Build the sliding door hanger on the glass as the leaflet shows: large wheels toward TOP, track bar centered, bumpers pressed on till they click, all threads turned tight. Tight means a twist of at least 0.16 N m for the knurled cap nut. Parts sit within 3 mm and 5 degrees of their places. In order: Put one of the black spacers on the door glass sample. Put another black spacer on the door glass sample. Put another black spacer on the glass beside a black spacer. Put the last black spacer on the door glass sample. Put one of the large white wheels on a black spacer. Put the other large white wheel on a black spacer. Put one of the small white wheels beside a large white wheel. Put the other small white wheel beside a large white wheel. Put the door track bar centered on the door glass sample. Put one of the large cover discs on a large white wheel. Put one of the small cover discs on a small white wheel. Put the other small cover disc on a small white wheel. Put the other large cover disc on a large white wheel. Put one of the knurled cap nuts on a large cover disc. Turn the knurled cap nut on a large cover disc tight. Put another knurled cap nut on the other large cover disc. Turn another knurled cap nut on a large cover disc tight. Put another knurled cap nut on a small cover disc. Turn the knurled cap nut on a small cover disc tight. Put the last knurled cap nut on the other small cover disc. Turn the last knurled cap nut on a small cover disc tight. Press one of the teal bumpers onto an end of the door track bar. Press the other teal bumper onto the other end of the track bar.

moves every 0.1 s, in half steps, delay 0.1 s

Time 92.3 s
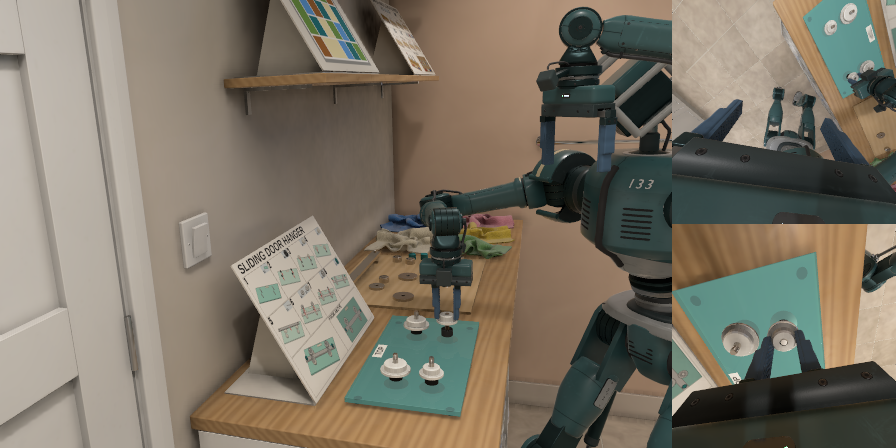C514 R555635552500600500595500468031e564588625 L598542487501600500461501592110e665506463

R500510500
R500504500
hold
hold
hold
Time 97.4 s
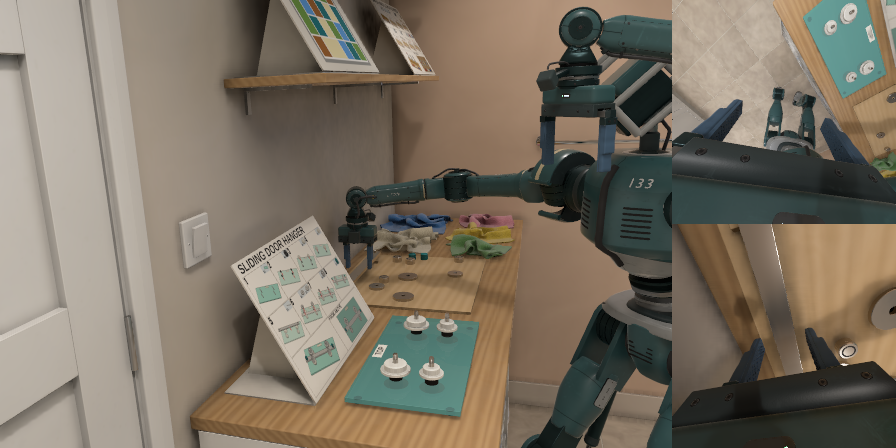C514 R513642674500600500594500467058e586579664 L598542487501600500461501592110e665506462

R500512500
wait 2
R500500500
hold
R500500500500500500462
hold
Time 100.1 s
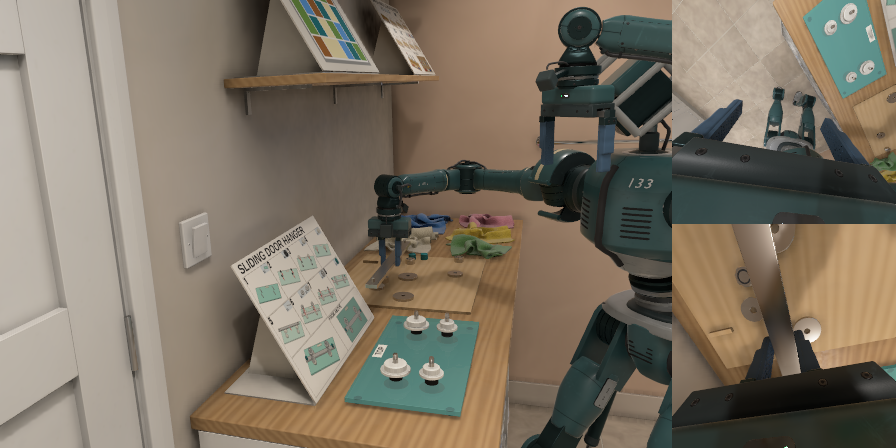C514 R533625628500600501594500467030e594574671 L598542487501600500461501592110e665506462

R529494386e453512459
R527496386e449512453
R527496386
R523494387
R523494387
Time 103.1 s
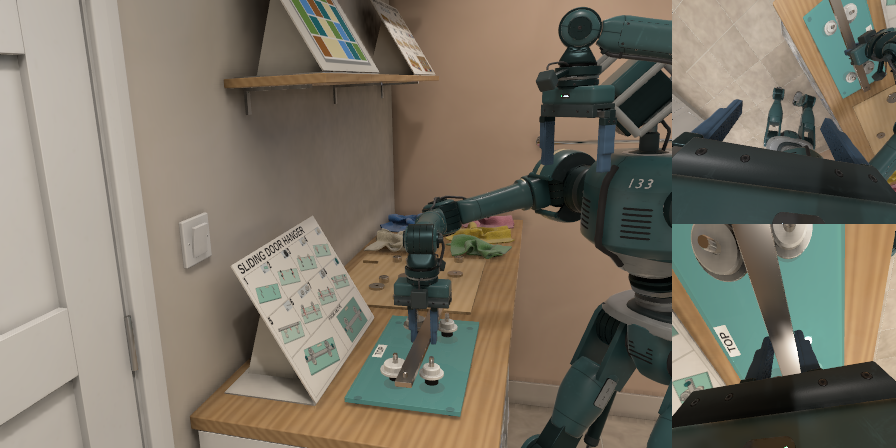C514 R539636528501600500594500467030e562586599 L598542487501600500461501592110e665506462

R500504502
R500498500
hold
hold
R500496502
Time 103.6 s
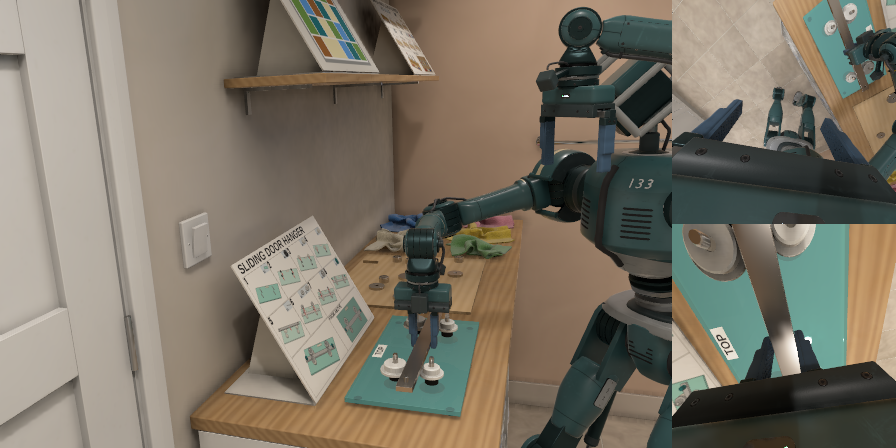C514 R539638528500600500594500467030e563587599 L598542487501600500461501592110e665506462

R500504502500502500510
R500504502
hold
hold
R500502500
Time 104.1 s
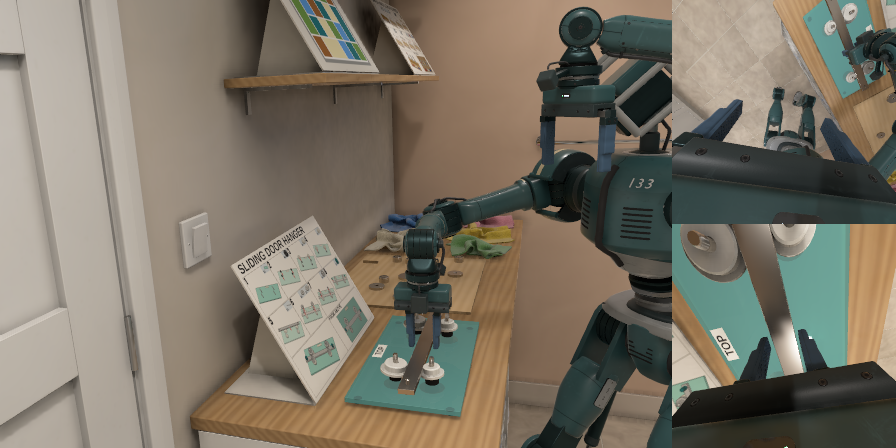C514 R538638528500600500594500466040e563587599 L598542487501600500461501592110e665506462

R500486500
R500466500
R500440502
R502426508
R501436526
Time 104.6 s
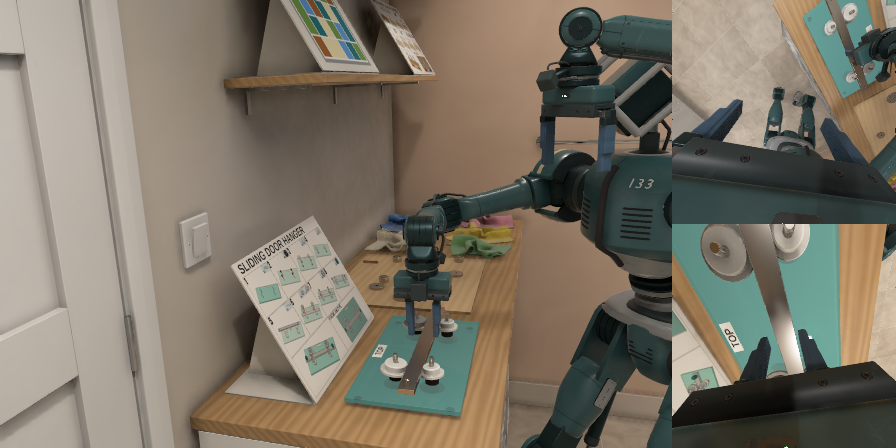C514 R539628529500600500594500466040e562582599 L598542487501600500461501592110e665506462

R502458551500498500528
R502484579
R504500597
R506506607502500500500
R506506605
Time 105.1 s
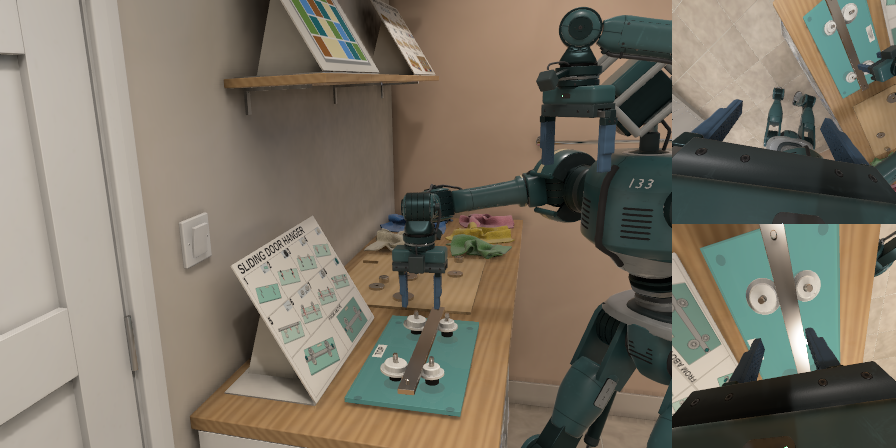C514 R540623549500600500594500467067e562581619 L598542487501600500461501592110e665506462

R506506607
R504506607
R504506607500500500500
R506506605
R506506607
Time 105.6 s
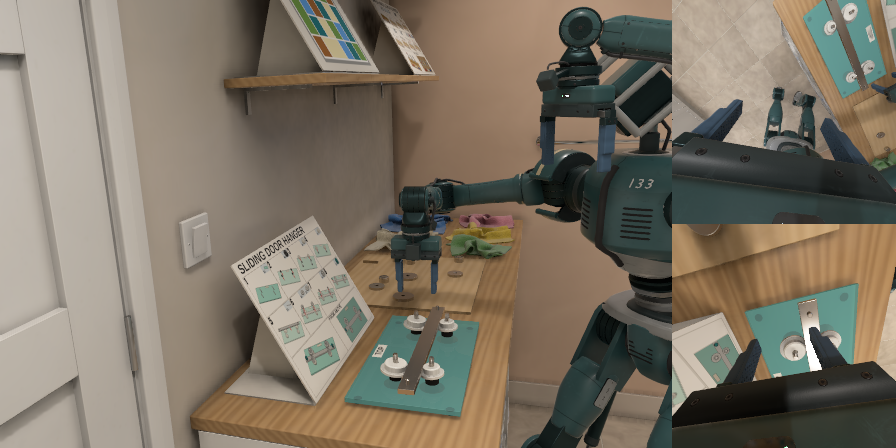C514 R542624575500600500594500467068e569582640 L598542487501600500461501592110e665506462

R504506605
R504506607
R506506605
R506506605
R504506605
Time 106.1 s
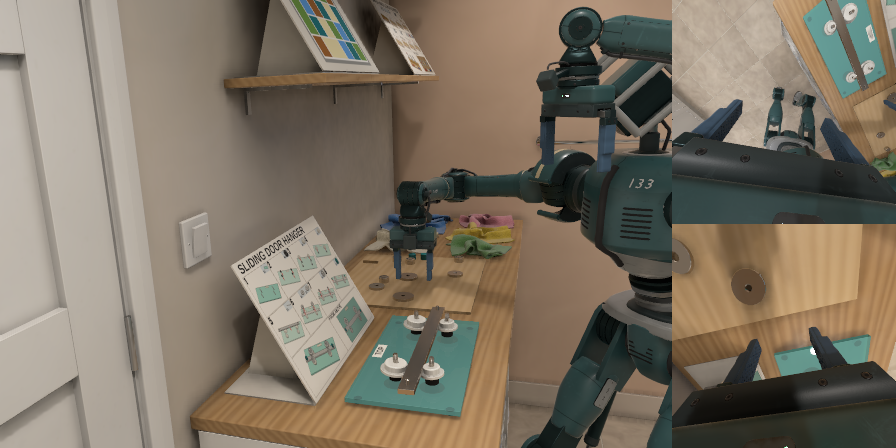C514 R544626605500600500594500467068e587577666 L598542487501600500461501592110e665506462

R504506607
R504506607
R506506605
R506506605500498502500
R504506605
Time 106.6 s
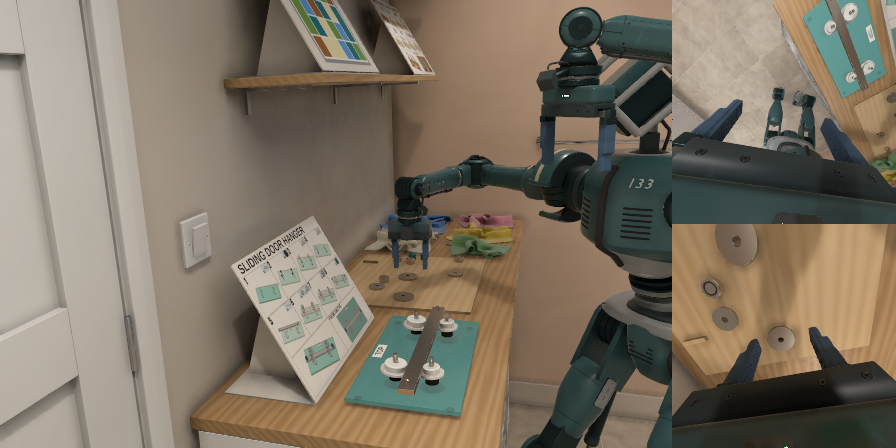C514 R546627630500600500595500467068e602571676 L598542487501600500461501592110e665506462

R504506607
R503506604
R504504595e539486512
R503504573e528494508
R502502549
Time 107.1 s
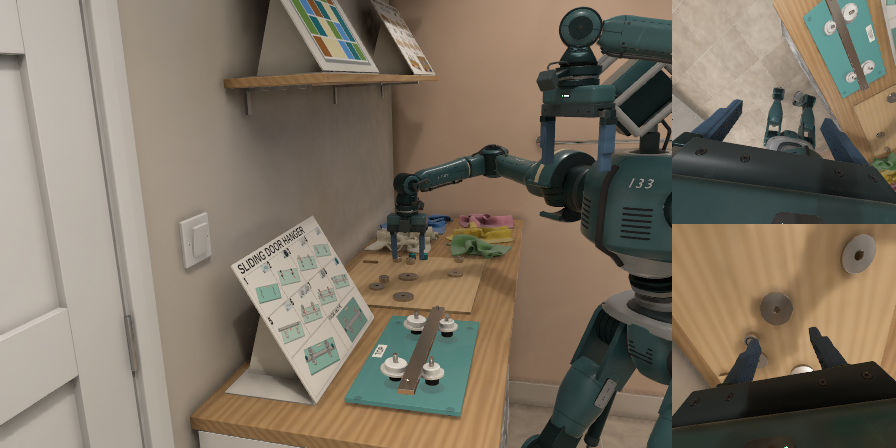C514 R548629658500600499595500468068e618564682 L598542487501600500461501592110e665506462

R501502524502500500500
hold
R500500500
hold
R500502500
R500516500
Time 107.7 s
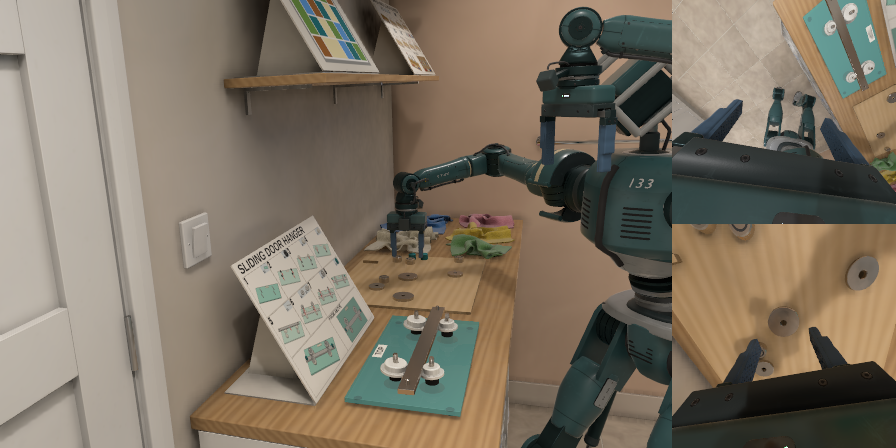C514 R548629661500600500595500468068e619563682 L598542487501600500461501592110e665506462

R500532500
R500554500
R498566500
R500560500
R500544500
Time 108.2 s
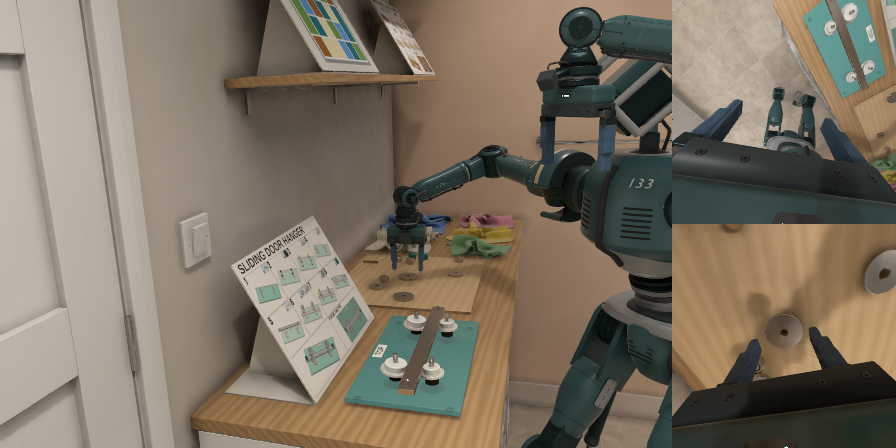C514 R548641662500600500595500468068e617564682 L598542487501600500461501592110e665506462

R500526500
R500512500
hold
R500500500
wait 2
R500500500500500500479
hold
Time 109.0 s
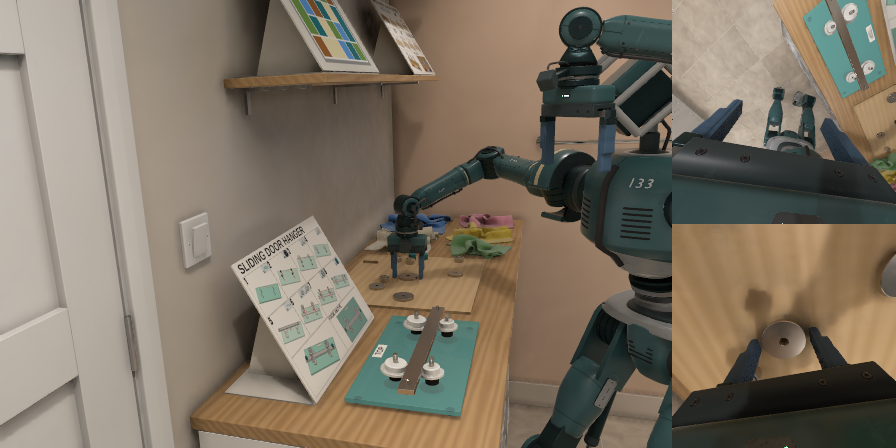C514 R548646662500600500595500468067e615565681 L598542487501600500461501592110e665506462

hold
hold
hold
hold
R500492500
R500474500
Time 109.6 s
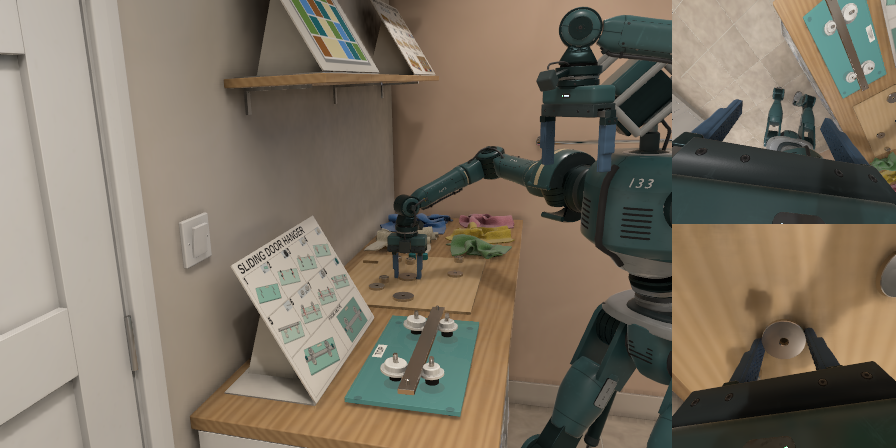C514 R548645662500600500595500468057e616565681 L598542487501600500461501592110e665506462

R498454492
R500438482
R500442459
R497462427
R494480403
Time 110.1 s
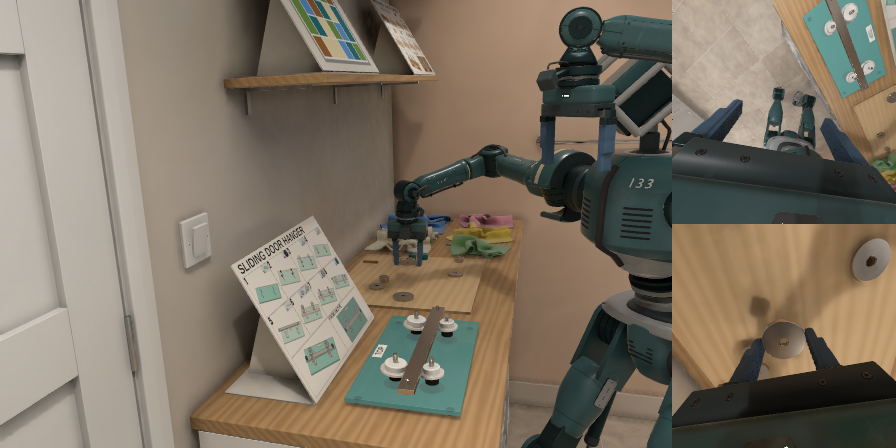C514 R548633656500600500595500468057e617564682 L598542487501600500461501592110e665506462

R494486393
R495488391
R495488391
R495488391
R493488391e430530460
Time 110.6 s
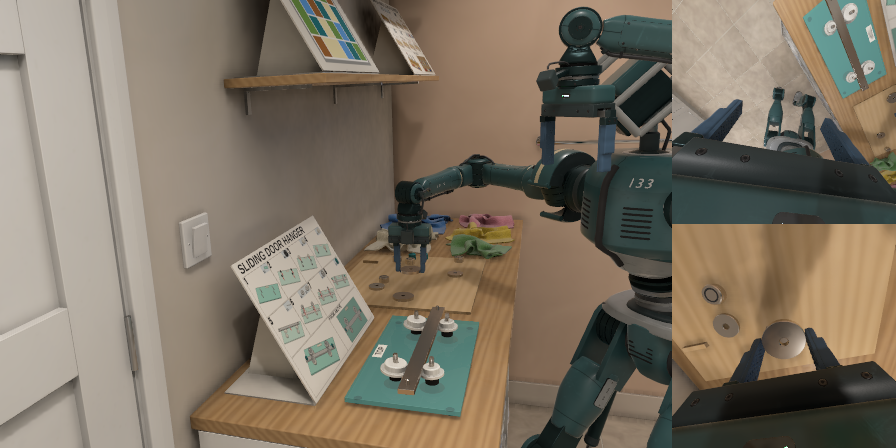C514 R545630625500600501595500468057e600572675 L598542487501600500461501592110e665506462

R495488391e429522452
R495486391e426524440
R495486391e429526435
R495488391498500498500e432522429
R494488393e434514422
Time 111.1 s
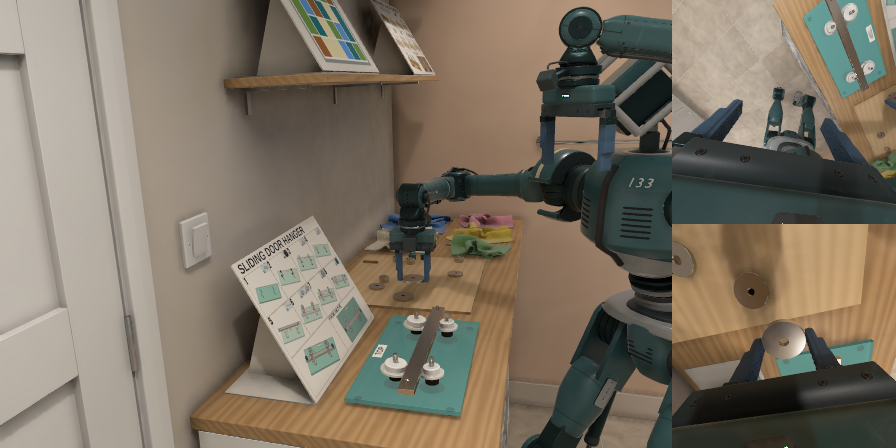C514 R544627599500600501595500468057e585578663 L598542487501600500461501592110e665506462

R493488391
R494488393
R497490396
R496492413500500500500
R497494435
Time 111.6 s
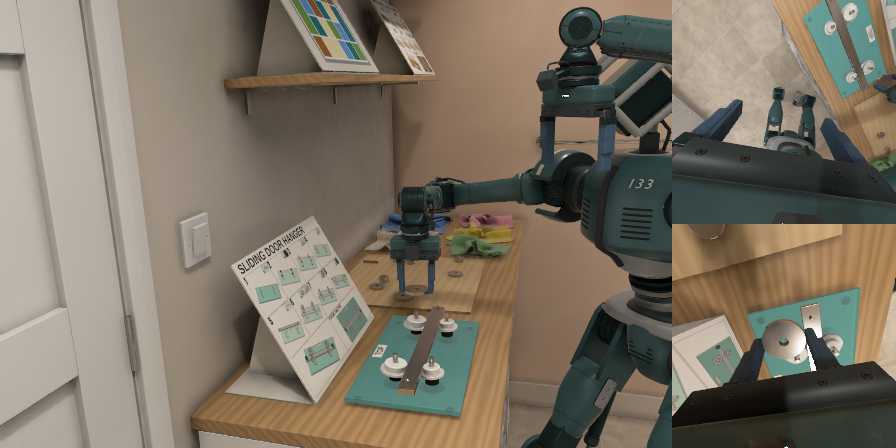C514 R541624571500600500595500468057e569581642 L598542487501600500461501592110e665506462

R498496462
hold
hold
R500498500
hold
